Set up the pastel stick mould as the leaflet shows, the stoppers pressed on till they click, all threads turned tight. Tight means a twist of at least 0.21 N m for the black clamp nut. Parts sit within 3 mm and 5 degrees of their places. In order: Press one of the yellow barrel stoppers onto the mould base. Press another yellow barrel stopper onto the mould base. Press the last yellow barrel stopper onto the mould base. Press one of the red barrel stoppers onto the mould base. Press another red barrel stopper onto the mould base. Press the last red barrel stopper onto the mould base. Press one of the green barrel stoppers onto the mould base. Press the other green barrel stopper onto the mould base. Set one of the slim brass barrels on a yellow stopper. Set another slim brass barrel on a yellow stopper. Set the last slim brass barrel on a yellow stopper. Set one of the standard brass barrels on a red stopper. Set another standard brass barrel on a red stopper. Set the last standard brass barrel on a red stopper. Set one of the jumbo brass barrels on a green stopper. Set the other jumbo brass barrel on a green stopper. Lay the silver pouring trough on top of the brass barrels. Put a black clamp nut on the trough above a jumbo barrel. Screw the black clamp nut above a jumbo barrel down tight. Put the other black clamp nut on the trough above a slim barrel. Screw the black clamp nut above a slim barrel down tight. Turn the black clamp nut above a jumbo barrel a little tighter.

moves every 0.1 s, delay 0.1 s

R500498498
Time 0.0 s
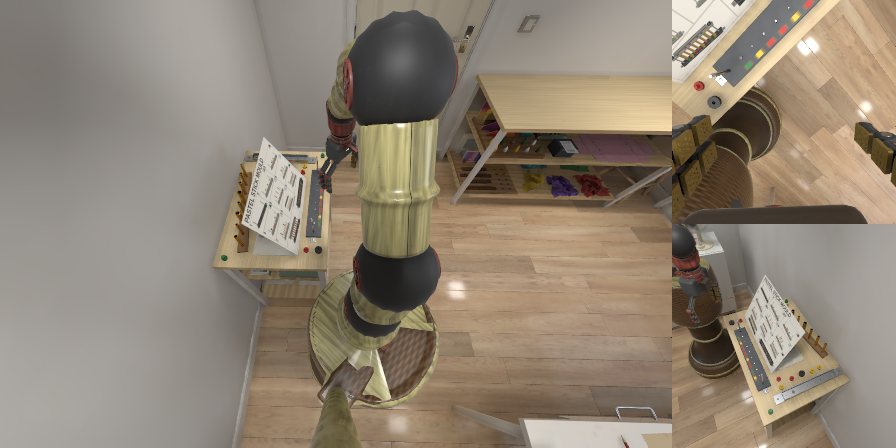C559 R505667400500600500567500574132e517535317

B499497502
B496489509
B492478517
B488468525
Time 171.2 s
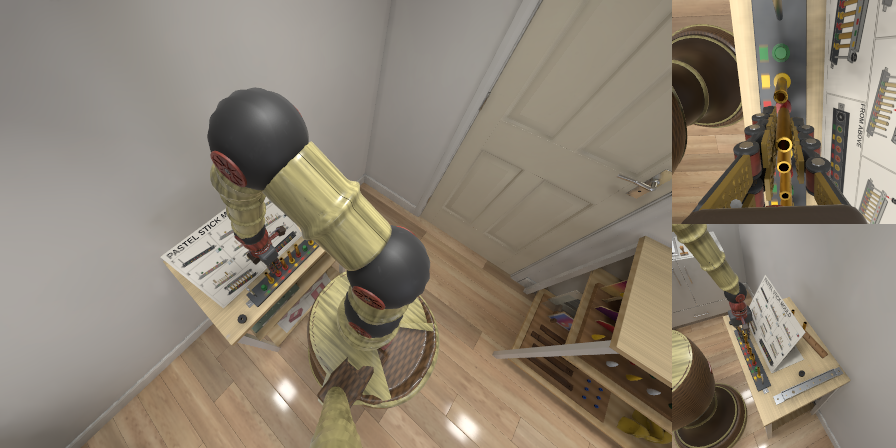C559 R443712335500600500426500567014e480548311

R502502499
R501503499500500501500
R501505500
R501508500
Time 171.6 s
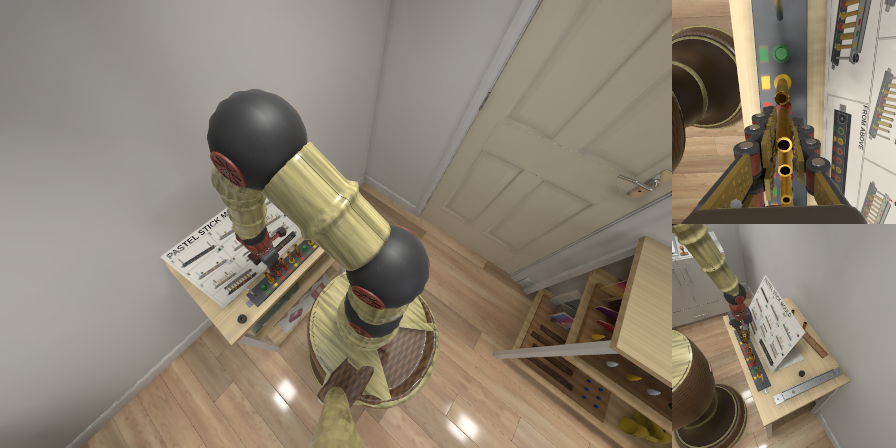C559 R443713335499600500426499567014e480549311

R501511500
R501508500
hold
hold
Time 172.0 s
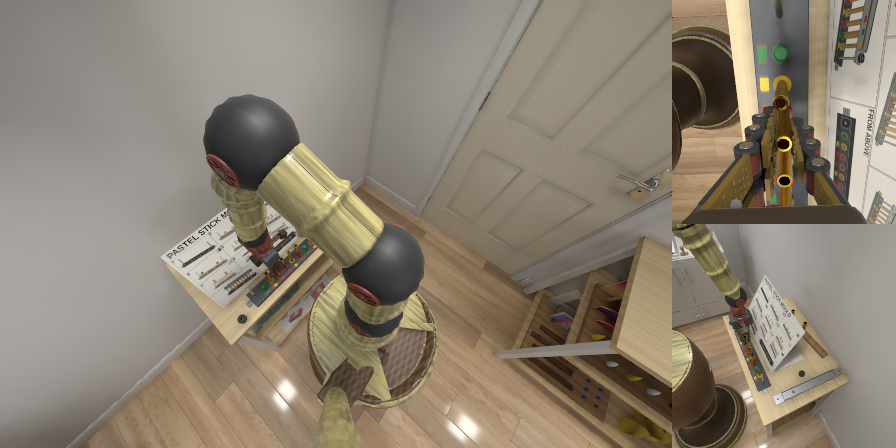C559 R443717335499600500426499567013e477551313

R501500500500500500518
hold
hold
hold
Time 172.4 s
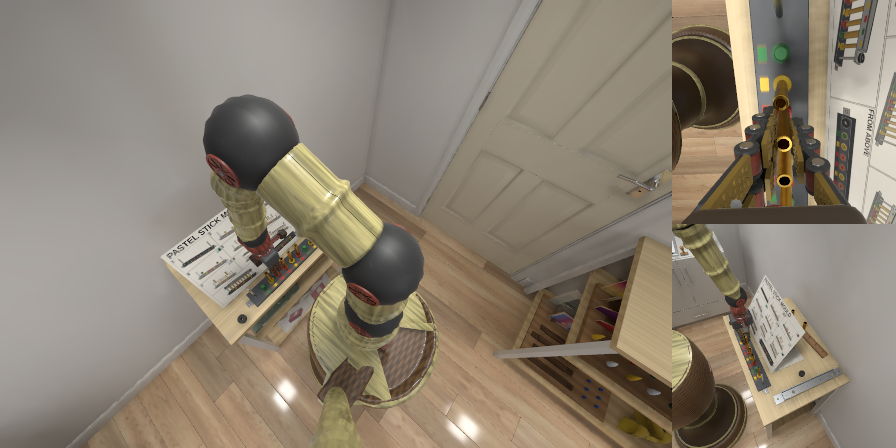C559 R443717335500600500426499567013e477552313

hold
hold
hold
hold
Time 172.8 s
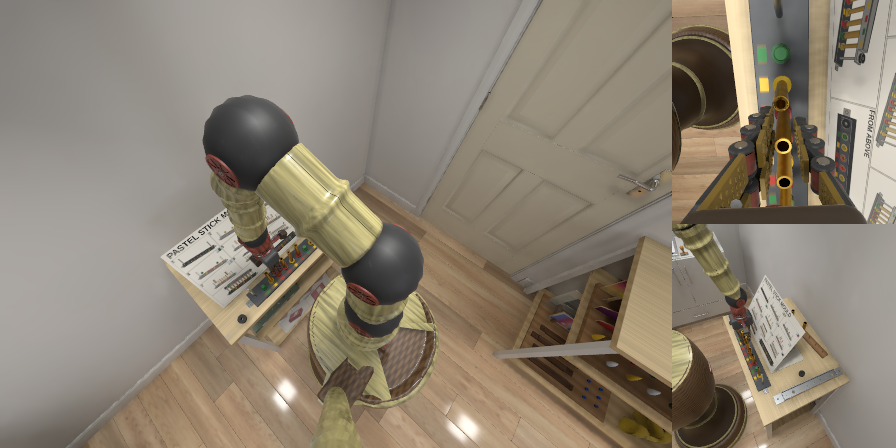C559 R443718335499600500426499567024e477552313

hold
hold
R502492500
R501481500
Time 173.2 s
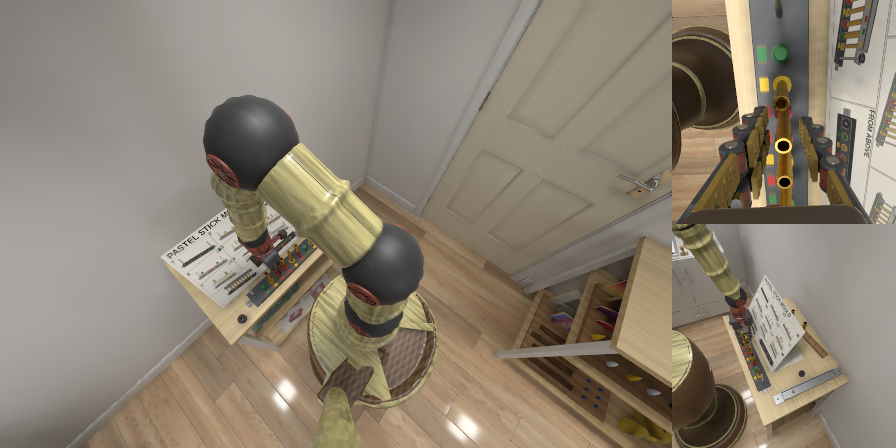C559 R443717335499600500426499567031e477552313

R500470501
R499465501
R493463505500500500506
R485465509
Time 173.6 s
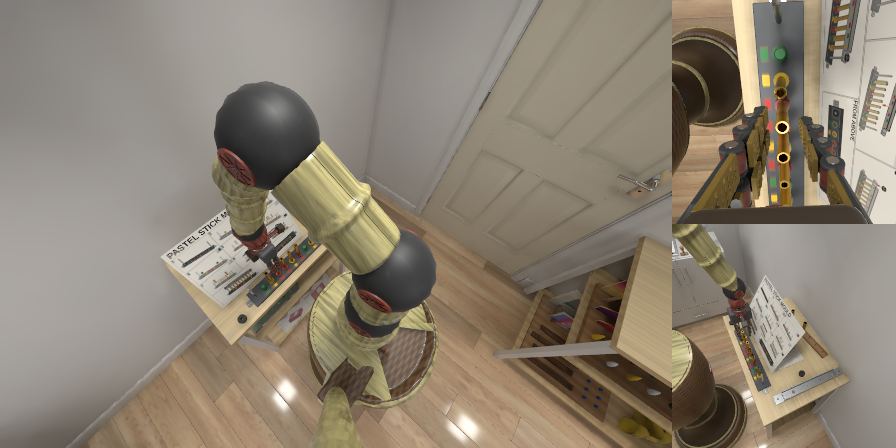C559 R442705335499600501426499567031e484546308

R477465514
R471462517
R467458519
R467457519
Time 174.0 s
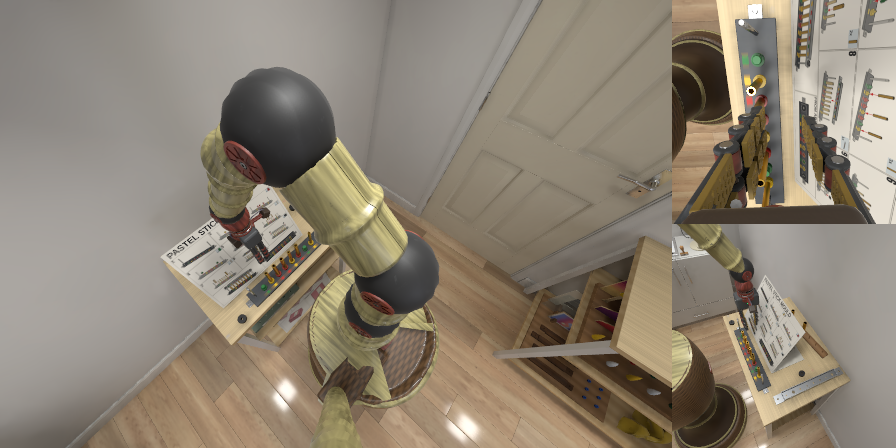C559 R432691341499600501426499567037e488541305

R467457519
R467457519
R466459521500501500500
R464462522
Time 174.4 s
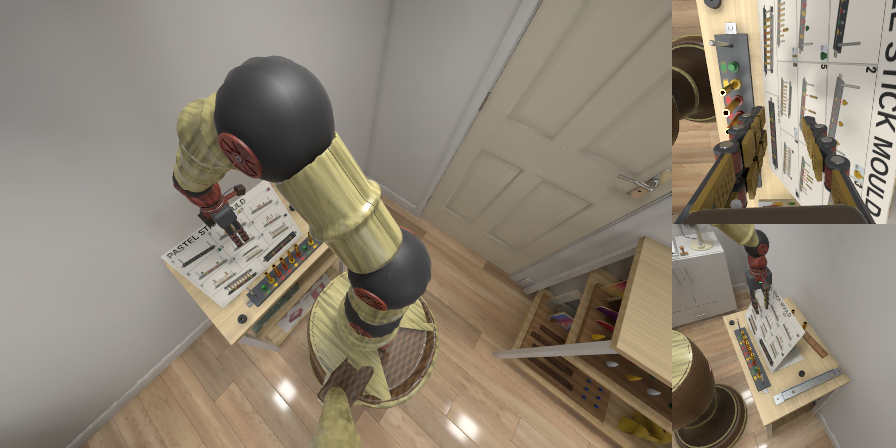C559 R418673349499600500426499567037e488538305

R461468525
R458475527
R456486530
R455497531
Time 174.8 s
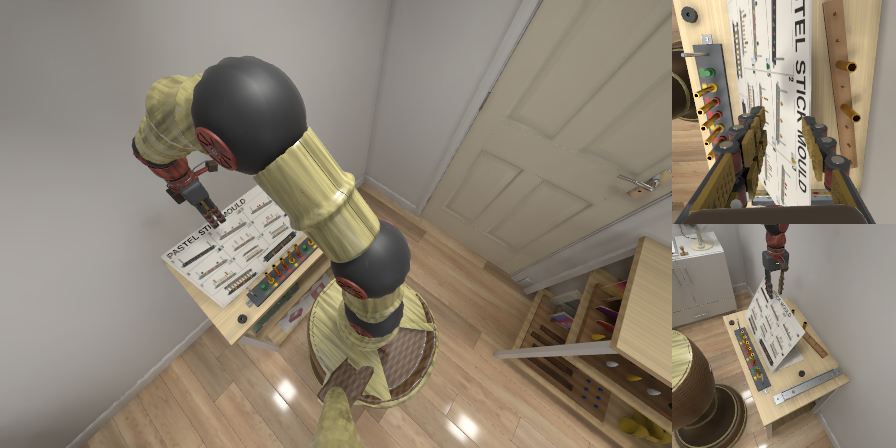C559 R401661359500600500426500567037e481540309

R457512528
R462527523
R470540516
R478548510
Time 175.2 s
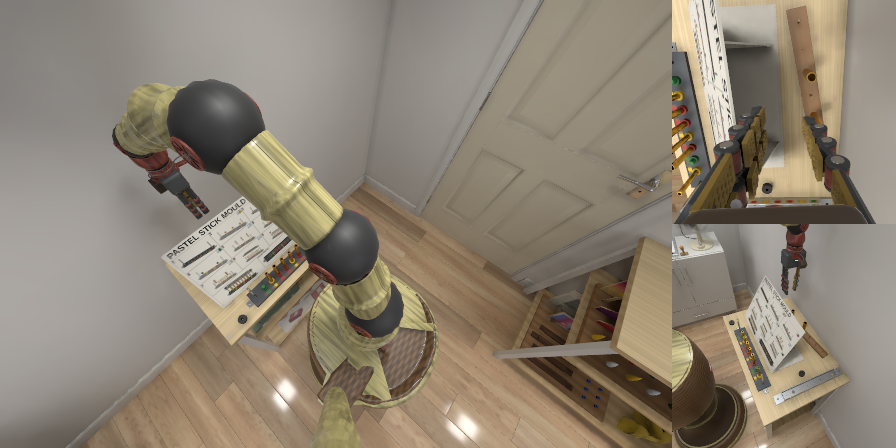C559 R384668369501600500426501567037e466551318

R483553505
R486555503
R486555503
R487554503500499501500
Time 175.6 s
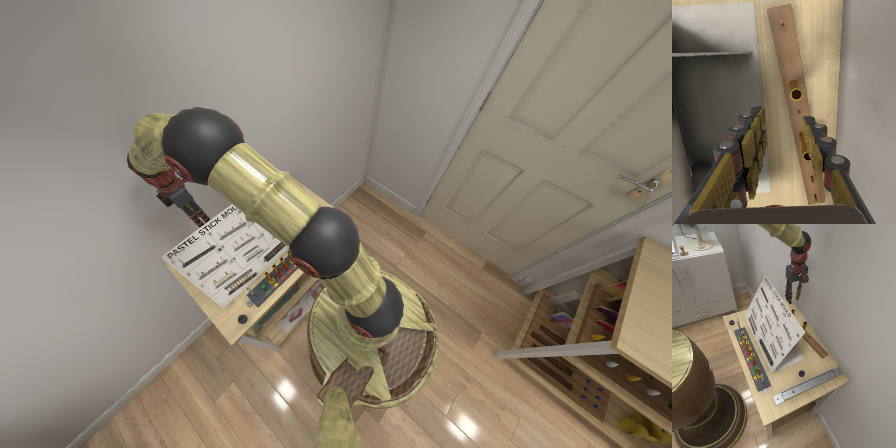C559 R376689372500600500426500567037e455563325

R489548502
R493536501
R497521500501500501500
hold
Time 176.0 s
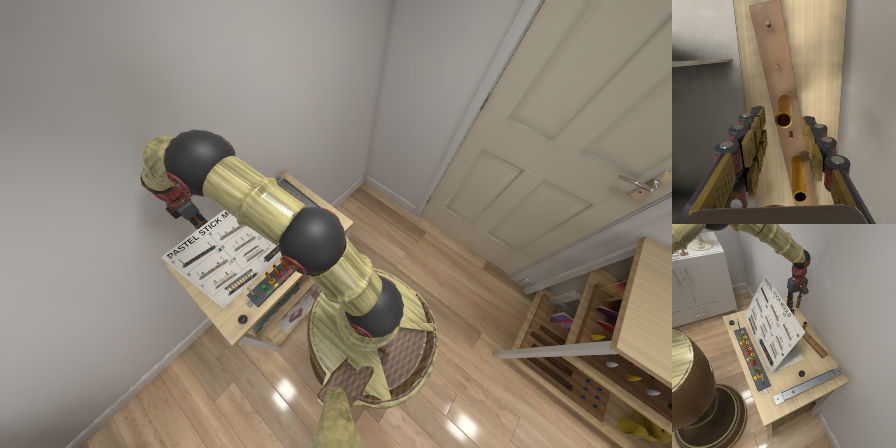C559 R372707373500600499426501567037e447576329

hold
Re493503505
hold
hold
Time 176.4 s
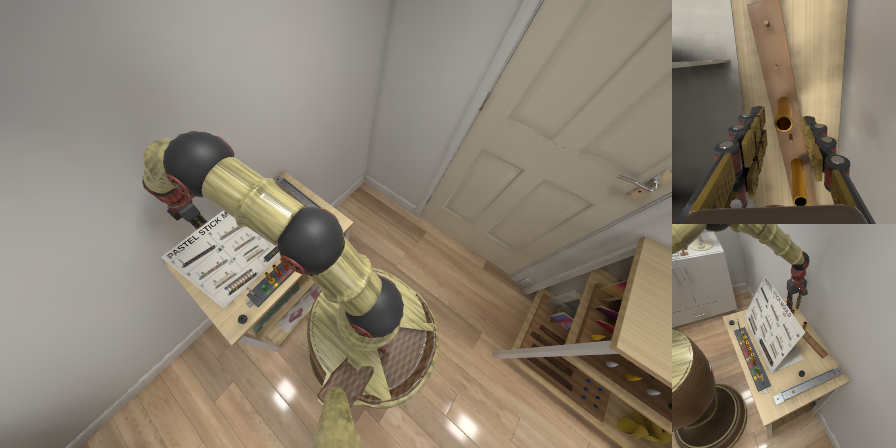C559 R372708373500600500426500567037e445577329

hold
hold
hold
R503497499
hold
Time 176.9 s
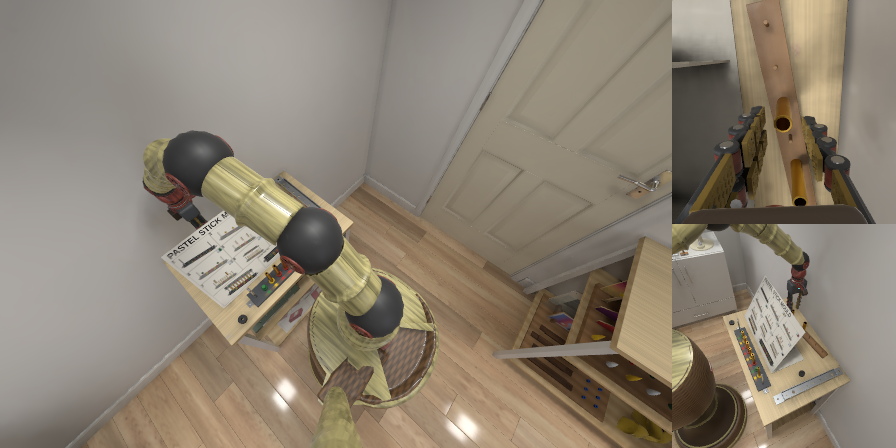C559 R372708373500600500426500567037e445577329

hold
hold
R501509501
R502519501
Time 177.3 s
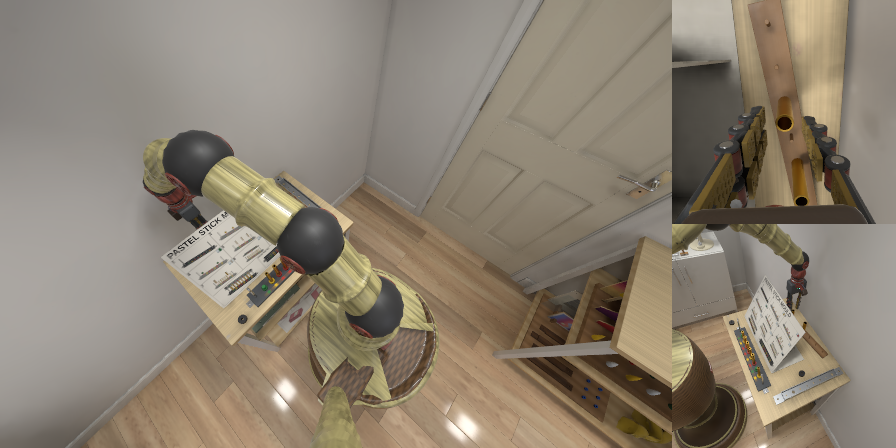C559 R372708373500600500426500567037e445576329

R502526500
R501522500
R501513499
hold
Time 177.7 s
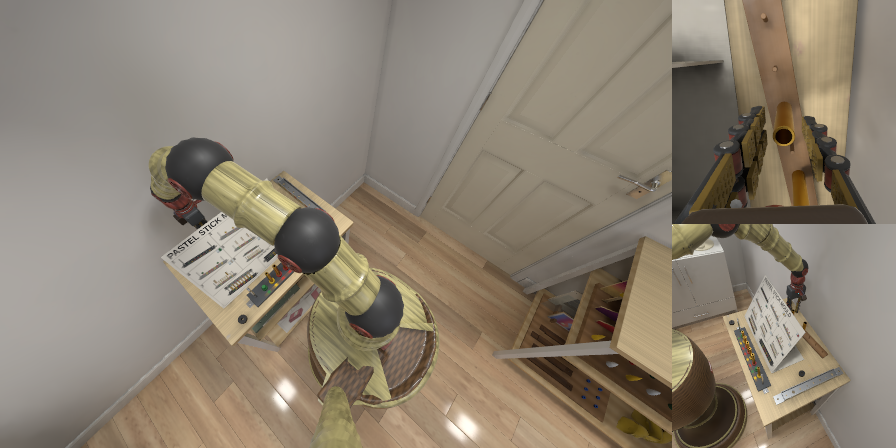C559 R372718373500600500426500567037e443582331

R502497500
R503497500500500500463
hold
R501499500
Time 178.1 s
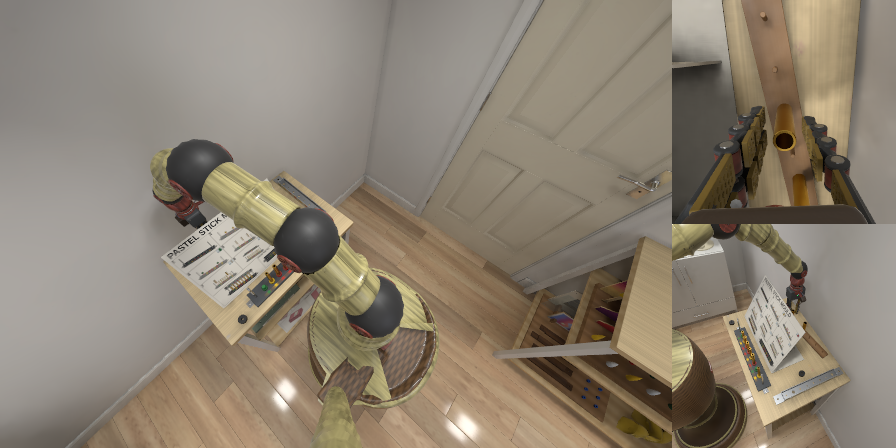C559 R372719373500600500426500567037e443582331

hold
hold
hold
hold
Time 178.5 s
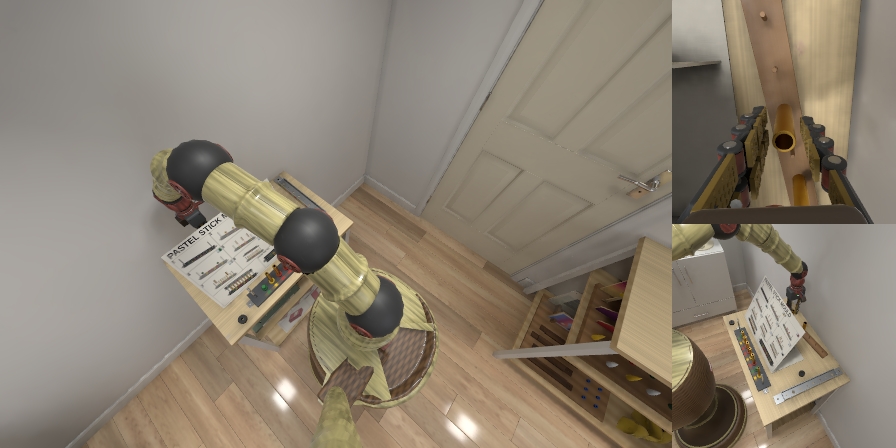C559 R372719373500600500426500567030e443583331

hold
hold
hold
hold
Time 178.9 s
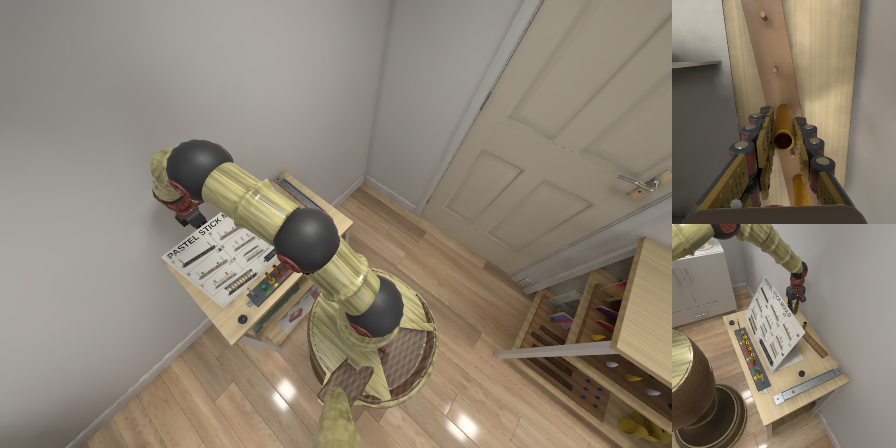C559 R372719373500600500426500567019e443583331

hold
R501497500
R501492500
R501486500
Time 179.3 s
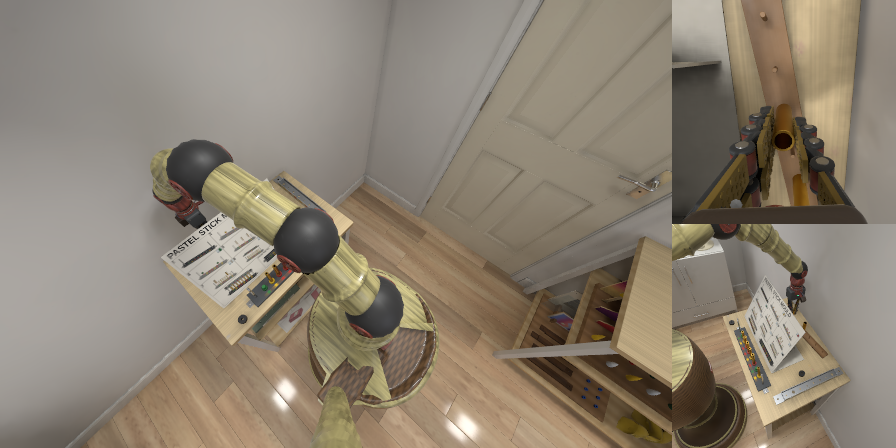C559 R372719373500600500426500567019e443583331

R502478500
R502474500
R501480501
hold
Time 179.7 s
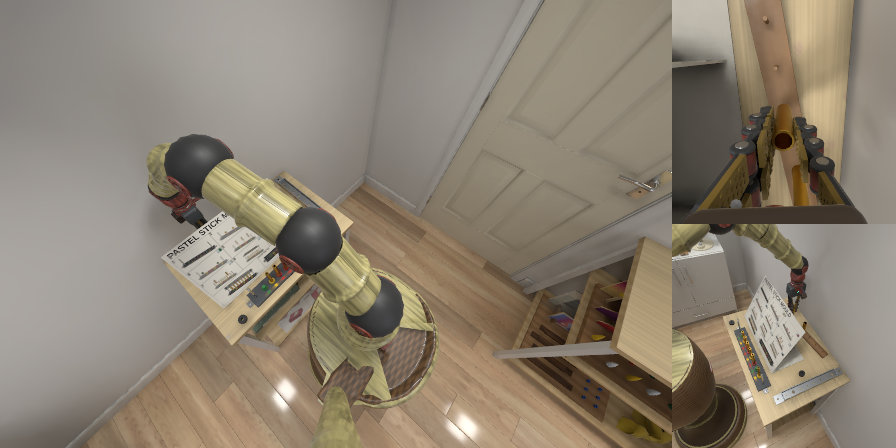C559 R372712373500600500426500567019e445578330

R501499500
hold
hold
hold
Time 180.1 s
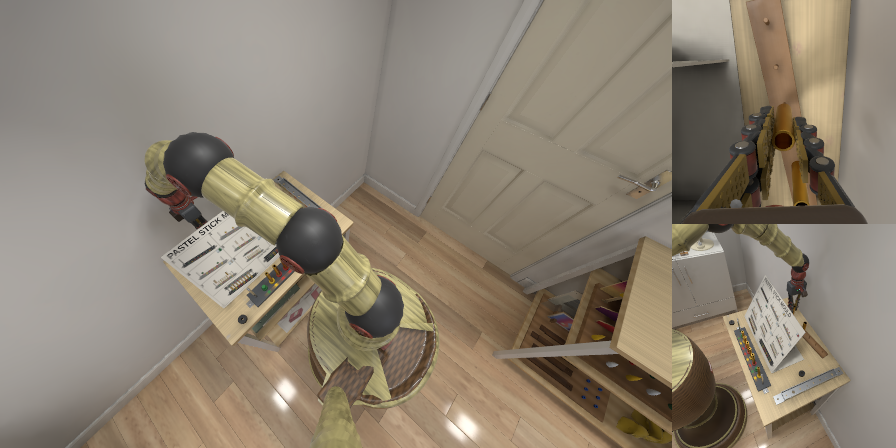C559 R372710373500600500426500567019e445578329

R503485499
R505472497
R508455494
R513447491
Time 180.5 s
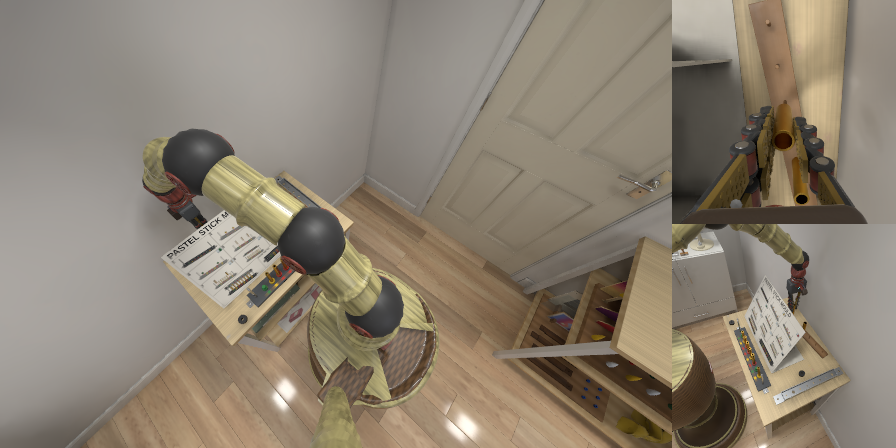C559 R373705372500600500426500567019e447574328

R514442490
R515442489
R514443489
R514442489
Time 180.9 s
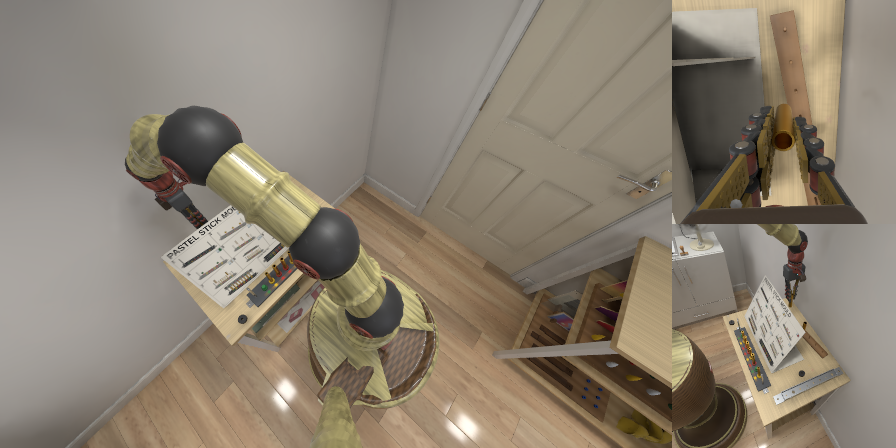C559 R377684368499600501426499567019e456560322

R514442489
R515443489
R517450487
R520459485
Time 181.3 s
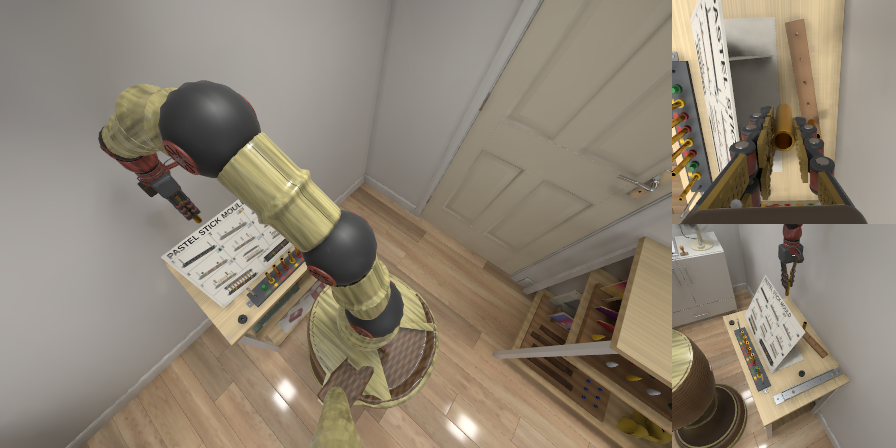C559 R383661364499600501426499567019e467548315

R524472480
R528485477
R530498475
R530508476
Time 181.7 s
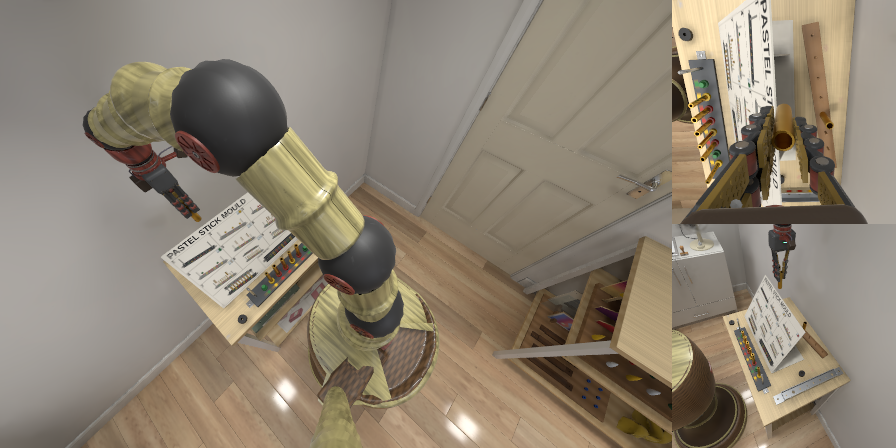C559 R391649356500600501425499567019e477540308

R530521476
R530532476
R530540476
R530542476
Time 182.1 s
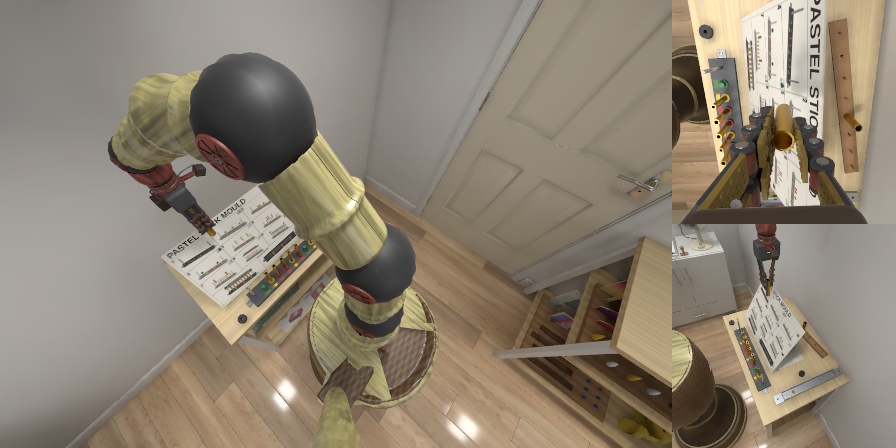C559 R403657346500600500426500567019e484537303

R530543476
R530543476
R531543476
R531542476
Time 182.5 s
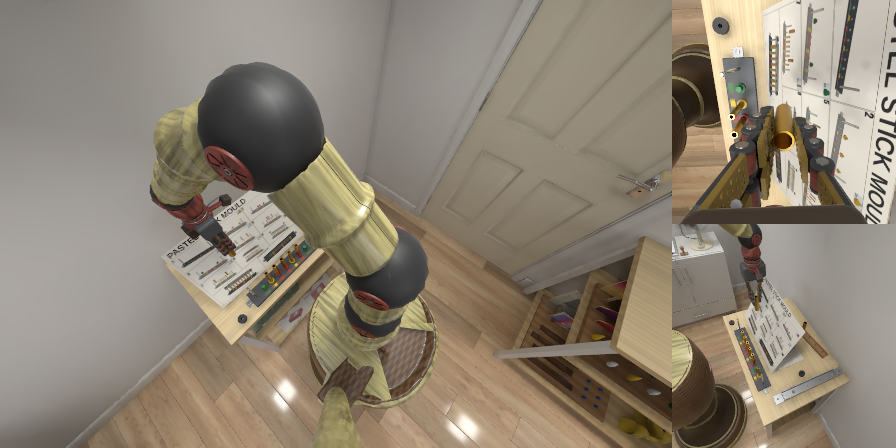C559 R414676336500600500426500567019e485538301

R531542476
R530542476
R525543478
R519543482
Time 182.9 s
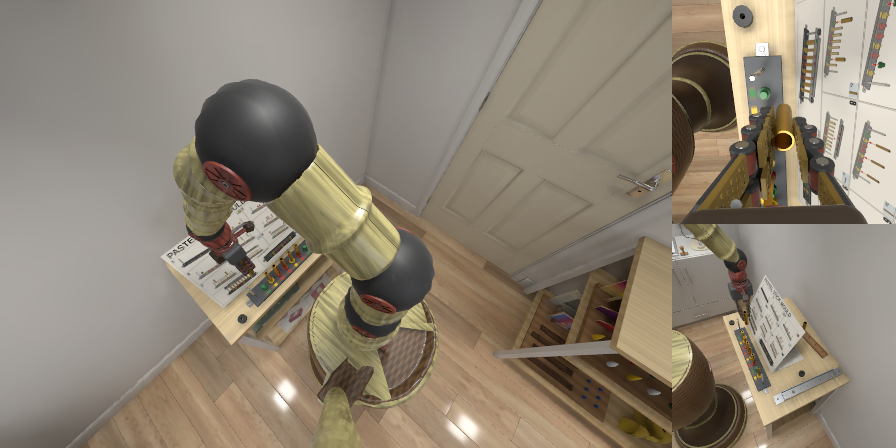C559 R426695327500600500426500567019e483541301

R512536489
R506524495
R502510499
hold
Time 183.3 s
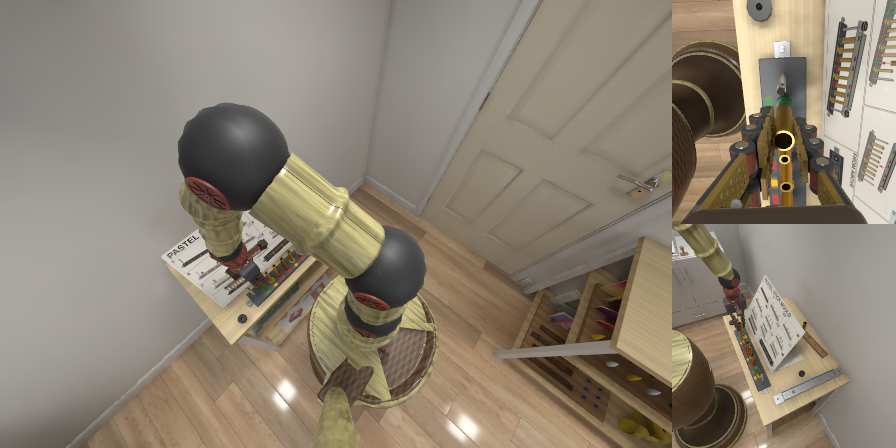C559 R431710321500600500426500567019e475548303

R501498500
hold
hold
hold
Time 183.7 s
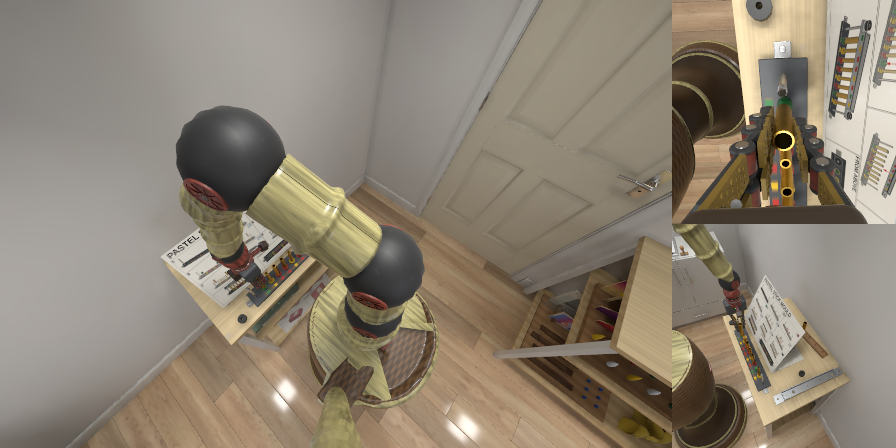C559 R431711321500600500426500567019e474548303

hold
R500499501
hold
hold
hold
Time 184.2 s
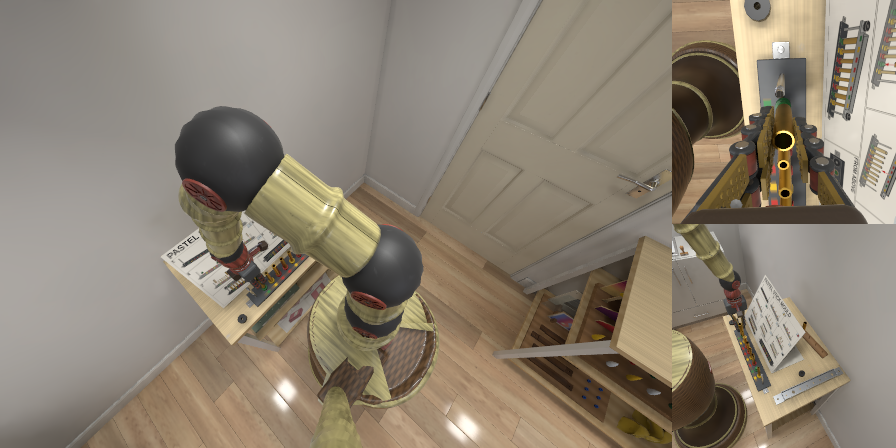C559 R431711322500600500426500567019e474549304

hold
R502498500499500501500
R502499500499500502500
R502500500
R502500500
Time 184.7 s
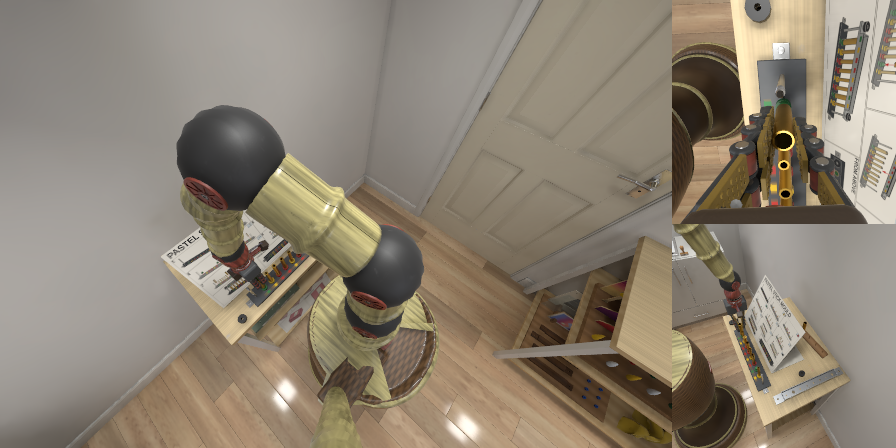C559 R431711322499600499426500567019e475549304

R502501500
R501504500
R501509500
R501511500
